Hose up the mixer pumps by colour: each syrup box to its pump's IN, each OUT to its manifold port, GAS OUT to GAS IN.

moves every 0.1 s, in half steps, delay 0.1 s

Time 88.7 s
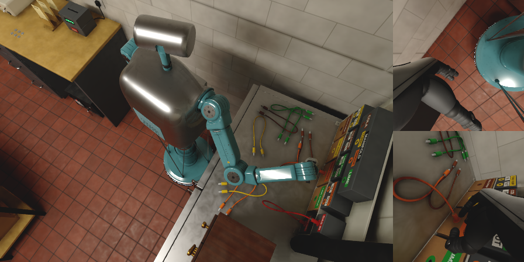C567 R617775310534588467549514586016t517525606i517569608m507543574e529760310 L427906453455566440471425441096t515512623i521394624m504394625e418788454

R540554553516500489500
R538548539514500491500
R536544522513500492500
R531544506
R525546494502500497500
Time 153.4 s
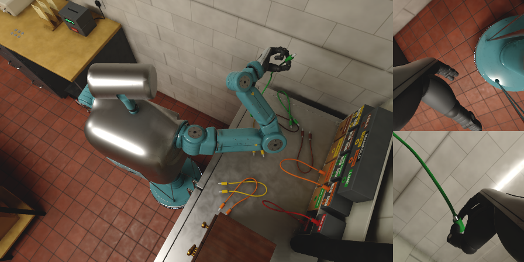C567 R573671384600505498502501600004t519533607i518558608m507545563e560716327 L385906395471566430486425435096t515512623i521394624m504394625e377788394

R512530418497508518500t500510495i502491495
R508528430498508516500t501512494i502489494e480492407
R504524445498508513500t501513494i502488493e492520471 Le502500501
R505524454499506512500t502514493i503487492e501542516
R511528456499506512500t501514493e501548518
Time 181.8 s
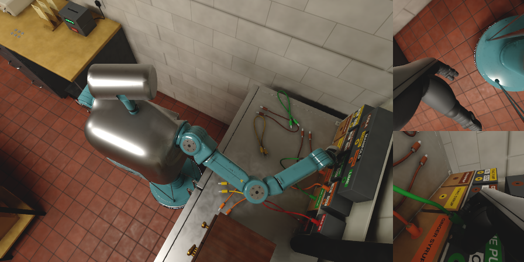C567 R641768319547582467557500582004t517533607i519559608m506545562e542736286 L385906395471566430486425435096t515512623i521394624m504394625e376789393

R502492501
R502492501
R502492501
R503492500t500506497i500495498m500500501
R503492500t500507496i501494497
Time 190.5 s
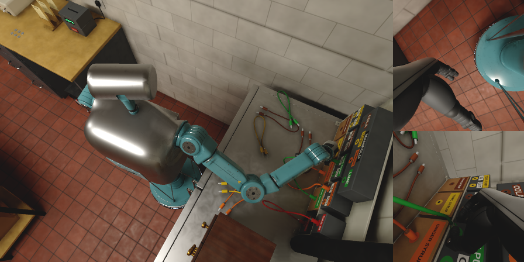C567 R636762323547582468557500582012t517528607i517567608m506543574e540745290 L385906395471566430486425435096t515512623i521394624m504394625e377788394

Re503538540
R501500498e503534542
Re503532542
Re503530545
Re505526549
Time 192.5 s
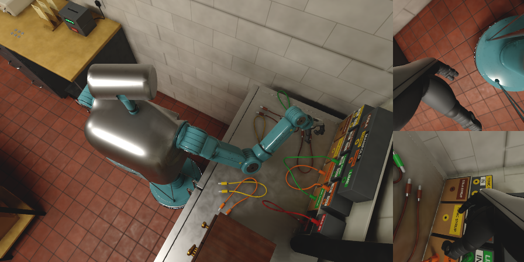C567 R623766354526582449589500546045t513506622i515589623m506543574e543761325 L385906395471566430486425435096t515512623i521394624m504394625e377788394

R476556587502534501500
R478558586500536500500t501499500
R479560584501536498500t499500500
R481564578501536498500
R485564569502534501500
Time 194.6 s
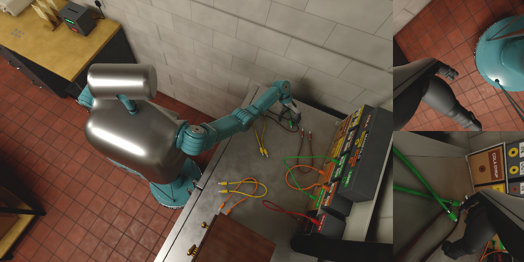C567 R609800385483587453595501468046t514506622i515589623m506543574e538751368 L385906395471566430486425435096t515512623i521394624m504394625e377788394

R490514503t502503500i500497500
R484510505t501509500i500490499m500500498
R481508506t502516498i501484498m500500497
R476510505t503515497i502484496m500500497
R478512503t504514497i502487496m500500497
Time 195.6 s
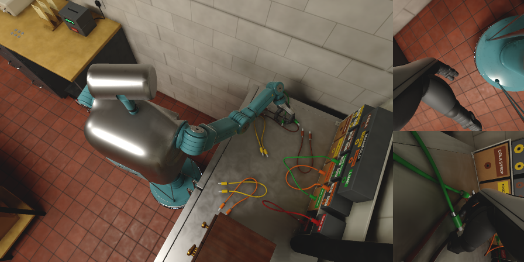C567 R603804387483587453595501467023t512521614i516574612m506543573e535756367 L385906395471566430486425435096t515512623i521394624m504394625e377788394

R508502499t501498494
R508500499t501502500i500498500
R510500497i500497499m500500499
R510500500t500499501i500498500m500501500
R510500500t500502501i500497500m500500501
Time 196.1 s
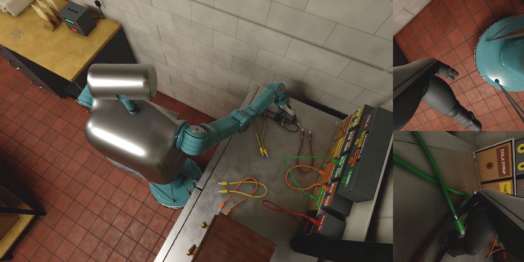C567 R605805386483587453595501468021t517521605i517571607m506543574e536753368 L385906395471566430486425435096t515512623i521394624m504394625e377788394

R508500499i500499500m500500501
R508500499t500507499i501495498m500500498
R507500500t500504500i500497500m500500499
Rt500503500
Rt501502501m500500501
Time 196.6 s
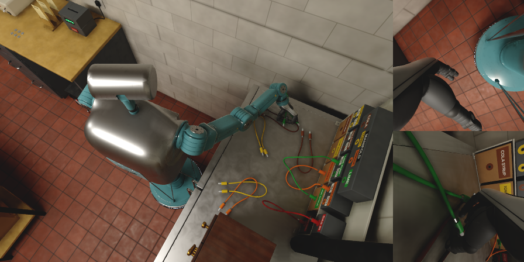C567 R607805386483587453595501468014t517526606i517567607m506544573e537750369 L385906395471566430486425435096t515512623i521394624m504394625e377788394

Rt501503499i501496499m500500499
Rt500499500i500499500m500500501
Rt500502499i500497499m499500500
Rt500500501i500501501m500500501
Ri500501501
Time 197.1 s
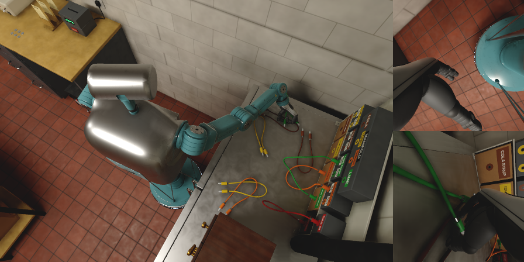C567 R607805386483587453595501468011t517528606i518564607m506543574e537751369 L385906395471566430486425435096t515512623i521394624m504394625e377788394

R497502500
R496504502t500499500
R495506504497498500500t500505500i500495500
hold
hold
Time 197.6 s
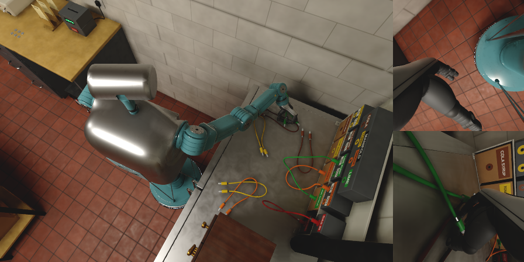C567 R607805387484586452595500468008t517530607i518564607m506543574e537751369 L385906395471566430486425435096t515512623i521394624m504394625e377788394

Ri501495501
Rt501497500i500500501
Rt501502498i501496498m500500499
Rt501508495i501491495m500500497
Rt501512493i502488493
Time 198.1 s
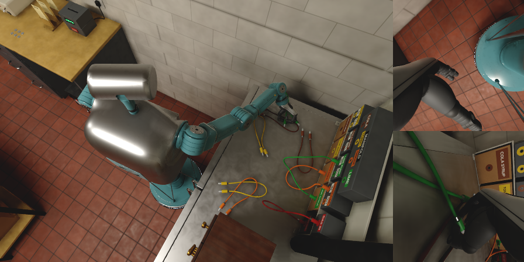C567 R607805387484586452595500468005t518532606i518560607m506543574e537751369 L385906395471566430486425435096t515512623i521394624m504394625e377788394

R497500500t501511495m500500497
R497494500t501512495i502487494m500500497
R500480500t501510496i502488495m500500497
R500468500t501505498i502492497m500500497
R500458500t500504499i501494498m500500497
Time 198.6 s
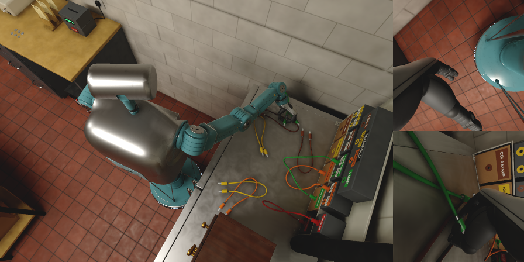C567 R606804387484586452595500468002t518534605i518559607m507544569e537752369 L385906395471566430486425435096t515512623i521394624m504394625e377788394

R500454500i501494497m500500497
R501462498t500504498m500500497
Rm500500497
R500496500
hold
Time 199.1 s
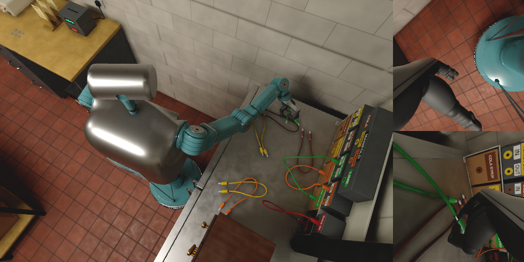C567 R606795387484586452595500468003t518534606i518559608m507544564e537752367 L385906395471566430486425435096t515512623i521394624m504394625e377788394

Rm500501499
R503480500
R507444498
R511414496503494500500
R512400494503482500500
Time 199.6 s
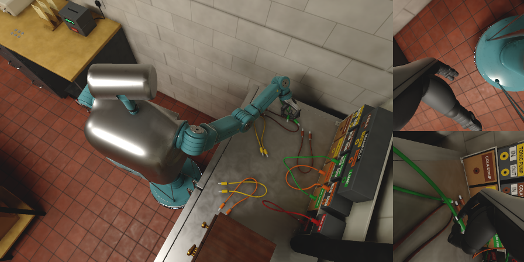C567 R607787387484586452595500469003t518534606i518559608m507545563e539750367 L385906395471566430486425435096t515512623i521394624m504394625e377788394

R512400491502474497500
R512408491506470489500t501506497i502492495
R510416490508470483500t501508496i502490494
R508420489507472480500t501509495i502489493
R510422487507472478500t501511495i502488493
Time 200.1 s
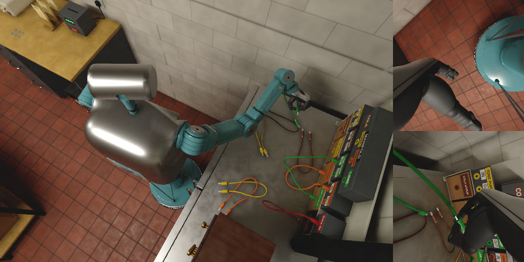C567 R611762385504589455599492493003t518534606i518559608m507545563e542753358 L385906395471566430486425435096t515512623i521394624m504394625e377788394

R511426486505472476500t501512494i503487492
R510428483504472478500t501513494i503486491
R510428483504472478500t501514494i503485491
R512428481501472478500
R511430478500472477500
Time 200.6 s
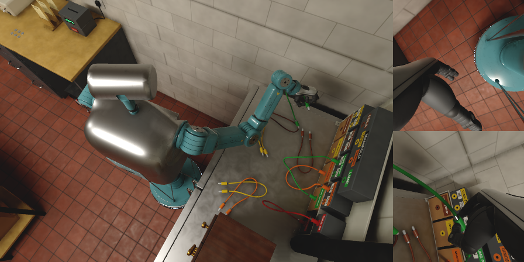C567 R615742381534587464594471519003t517534605i519559607m507545563e545754348 L385906395471566430486425435096t515512623i521394624m504394625e377788394

R508430476498472476500
R508432473495472476500
R506432469494474478500
R501434466494474478500
R492436461491474478500
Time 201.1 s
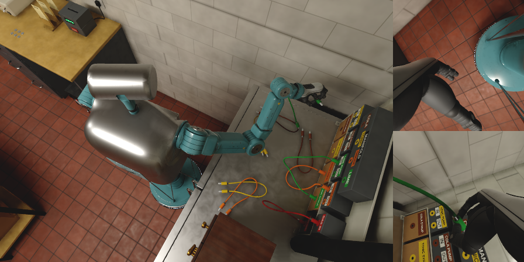C567 R618723374559576473578454542002t517534606i520559608m507545563e548753337 L385906395471566430486425435096t515512623i521394624m504394625e377788394

R481438456490474477500
R470444450486474479500
R457452445482474481500
R445466441481474486500
R436480436477474490500
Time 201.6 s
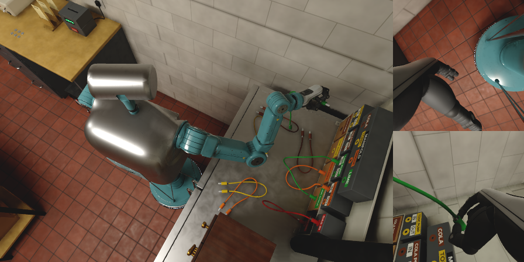C567 R610708361578559481555448566002t517534606i520558608m507545563e548754323 L385906395471566430486425435096t515512623i521394624m504394625e377788394

R428496436475474496500t503514493
R426512436473476502500
R433536439476482512500
R447560447482488521500e478524473
R467580457487494528500e465528451
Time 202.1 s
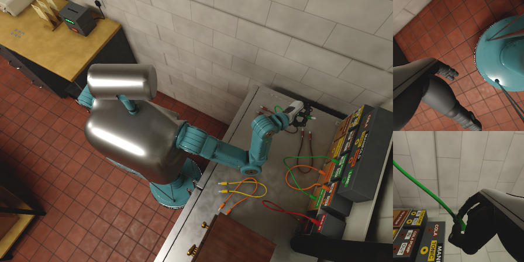C567 R594709347582555486539463584002t517534606i520558608m507545563e544758317 L385906395471566430486425435096t515512623i521394624m504394625e377788394

R488594466491498531500e452530434
R509598472493502532500e450524427
R523598473493502532500t503512495i502486492e455518441
R536592469494502531500t503508497i501490494m500501499e464516468
R545586464495502529500t502505499i501492496
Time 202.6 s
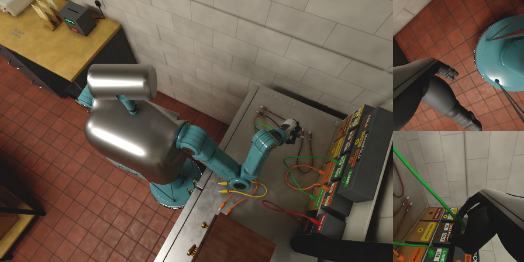C567 R592736336564575482544483588003t518534606i518558608m507545563e531766301 L385906395471566430487425435096t515512623i521394624m504394625e377788394

R553582460497500528500t501506498
R559576455498500526500t501509496i502490494m500500501
R565566451499500522500t500511495i502489494
R569558449498500519500t501513494i503488493
R574550448499500514500t501514493i503487492
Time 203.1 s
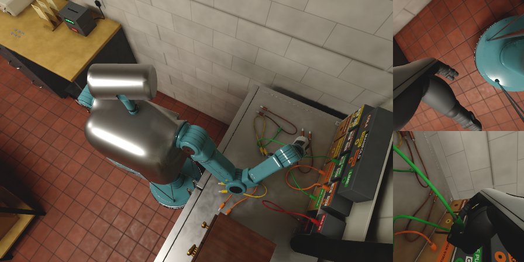C567 R606757324544588481547496588004t519533607i518558608m506545563e530765298 L385906395471566430486425435096t515512623i521394624m504394625e377788394

R577540448500502513500t501515492i502485490
R572528454500502510500
R565518461499500504500
R545510474499500502500t502514493
R521502489
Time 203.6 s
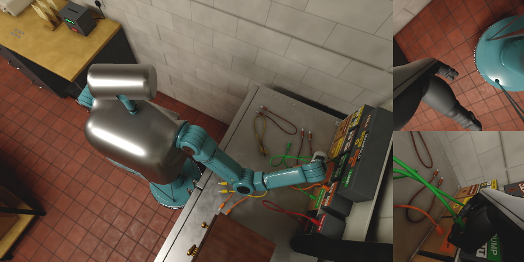C567 R624766312535592481548500588003t518534606i518558608m506545563e538755297 L385906395471566430486425435096t515512623i521394624m504394625e377788394

hold
Rt501511495i502488493m500500499
Rt500506498i501492496
hold
Ri502493496
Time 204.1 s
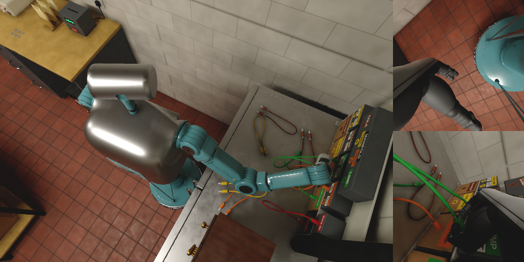C567 R626766311535592480548501588004t519533607i518558608m507545562e539755298 L385906395471566430486425435096t515512623i521394624m504394625e377788394

hold
hold
hold
hold
hold
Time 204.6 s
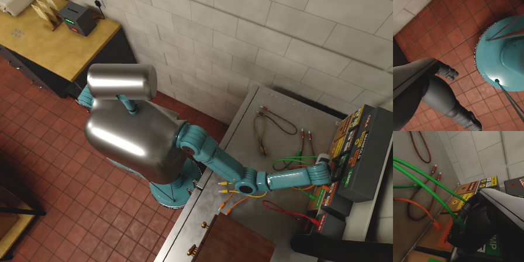C567 R626766311535592480548501588004t518533607i519558608m507545562e539755298 L385906395471566430486425435096t515512623i521394624m504394625e377788394

R512500494504500505500
R523500490506498509500
R523500490
R517500490502500501500t501509496i501491495m500500501
R513498492t501508496i500492495
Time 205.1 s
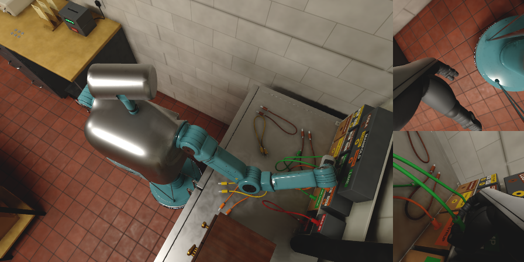C567 R629766310531593483547500588004t518533607i519558608m507545562e542750298 L385906395471566430486425435096t515512623i521394624m504394625e377788394

R509498494t501507497i500493496
R509498494i501493496
R509498494
Rt501509496i502491495
R505500496t500510495i502490494
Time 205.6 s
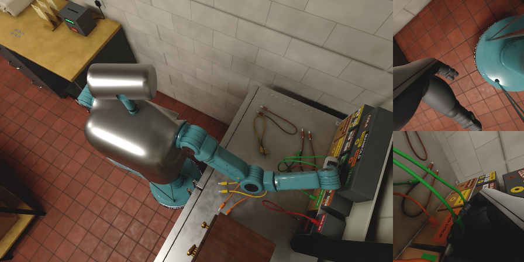C567 R631766308531593483547500588004t519533607i518558608m506545563e544748298 L385906395471566430486425435096t515512623i521394624m504394625e377788394

Rt500512494i502489493
Rt500513494i502487493
Rt500515493i503486492
Rt501518491i503483489
R508500496t501523486i501479484
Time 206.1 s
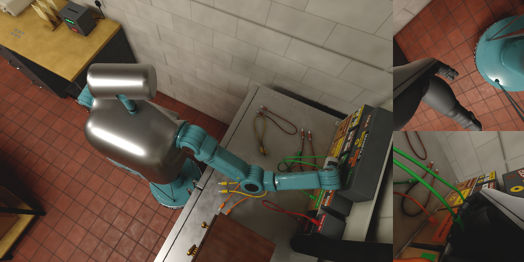C567 R631766308532593483547500588003t519533606i520558607m506545563e544748298 L385906395471566430486425435096t515512623i521394624m504394625e377788394

R512500491t502524486i504478484
R514498488i505478483
R515498486t502523487
R516498485
R519498484
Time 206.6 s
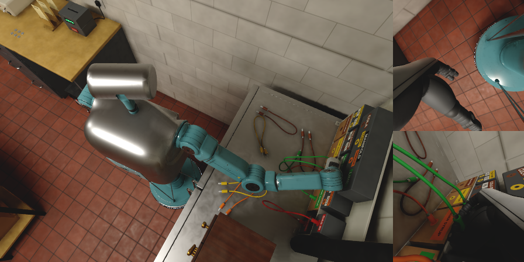C567 R633766307531594484547500588002t520535606i519558608m506545563e545745298 L385906395471566430486425435096t515512623i521394624m504394625e377788394

R520498483t501523485i505478484
R522498481
hold
hold
hold
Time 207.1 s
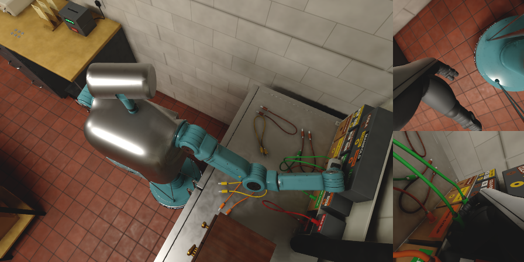C567 R634766306531594484546500589002t521535605i519559608m506545563e546744298 L385906395471566430486425435096t515512623i521394624m504394625e377788394

R508498493500500500500t500517490i504482488
R503500500t500506497i501493497
R500500500t500499500i501500500
R501498498t500499500i500501500
R497488500t500498501i500501500
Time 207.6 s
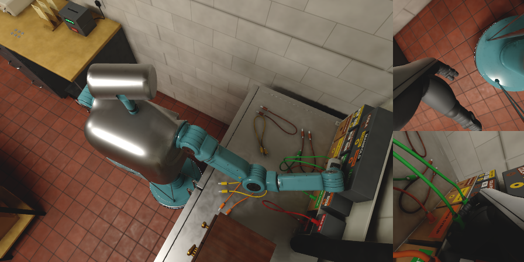C567 R634766307532593484546500589004t521534606i519560609m506545563e545745298 L385906395471566430486425435096t515512623i521394624m504394625e377788394

R488474506t500497501i500501499
R476460512t499494500i499506499m500499502
R468456516t498494501i499507500m500499505
R476470512t497496500i499505500m500500506
Rt497498500m500500506
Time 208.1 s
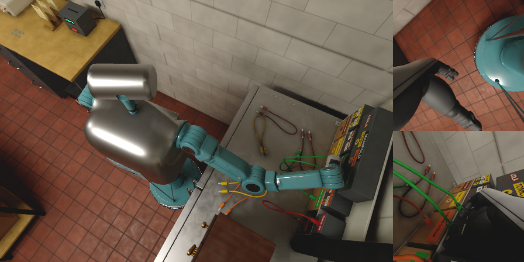C567 R629757309532593483546500589013t520527607i518567608m506544566e544746297 L385906395471566430486425435096t515512623i521394624m504394625e377788394

Rm500500505
Rm500499505
R496496502t499501500i500499500
R470482507t500503499i500497499m500499501
R440470513t500501500i500499500m500500501
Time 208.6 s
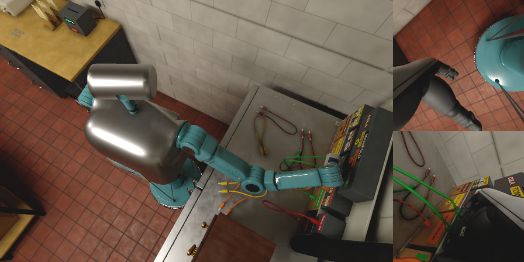C567 R628757310531594484546500589014t517526606i517567608m506544573e544746297 L385906395471566430486425435096t515512623i521394624m504394625e377788394

R417470507t500502499i500497499m499500500
R404478500t500500501i500501500m500500501e462542481
R399486494e449534461
R397492490i500501500e438524443
R395498486e428516436
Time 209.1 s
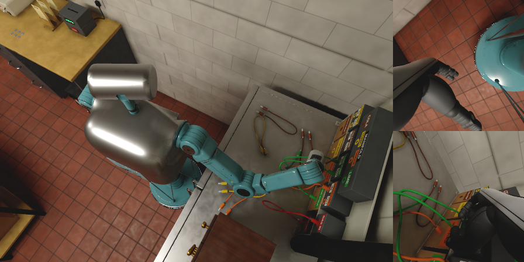C567 R604750311532593483547500588012t517528607i517566608m506543574e532757290 L385906395471566430486425435096t515512623i521394624m504394625e377788394

R398502483e422512434
R402504481e417504434
R412504484e416496439
R446502489e445492461
R481502496
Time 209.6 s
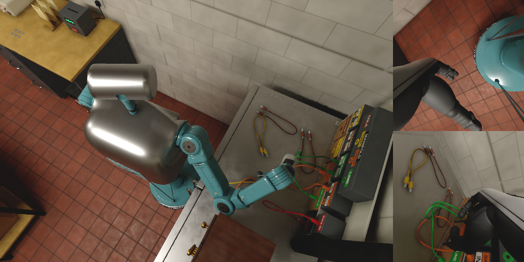C567 R581751308532593483546500589012t517528607i517566607m506543574e514758276 L385906395471566430487425435096t515512623i521394624m504394625e377788394

R497496498501500498500
hold
R498500499
hold
hold
L498500499 B502500501
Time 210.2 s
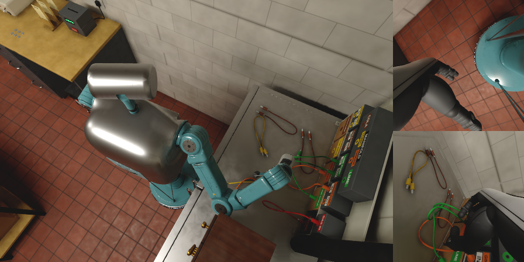C567 R581750307533593483547499588012t517528607i517566607m507543574e514758276 L385906395471566430486425435096t515512623i521394624m504394625e377788394

B507499501
B516498500
B526498500
B534497501
B542497501
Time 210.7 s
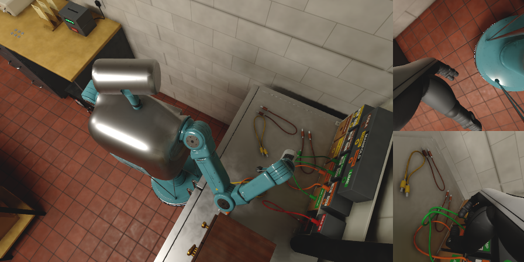C567 R586750316533593484546499589012t517528607i517566607m506543574e519758286 L390906404471566430487425435096t515512623i521394624m504394625e382788403

B548496501
B554495501
B559494501
B564494501
B566495501
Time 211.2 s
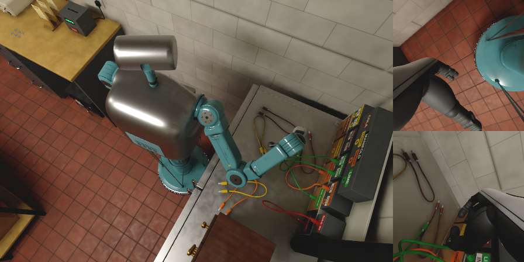C567 R602750344533593484546499589012t517528607i517566607m506543574e535758313 L405906431472566430487425435096t515512623i521394624m504394625e398788429

B568495501
B568494501
B567494501
B565494501
B562494501
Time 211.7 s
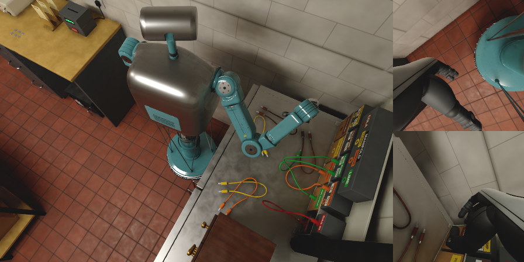C567 R621750377533593484546499589012t517528607i517566607m507543574e554758345 L424906463472566430487425435096t515512623i521394624m504394625e416788462

B558495501
B552496501
B546496501
B539496501
B531497501
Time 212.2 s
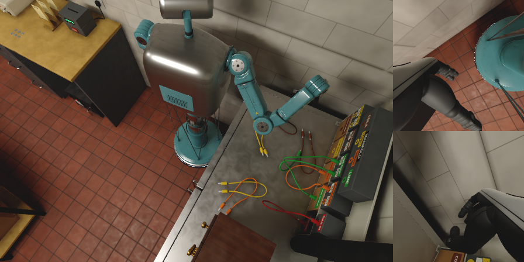C567 R635750402533593484545499589012t517528607i517566607m507543574e568758370 L438906487472566430487425435096t515512623i521394624m504394625e430788486

B523498500
B514499500
B506500500
hold
hold
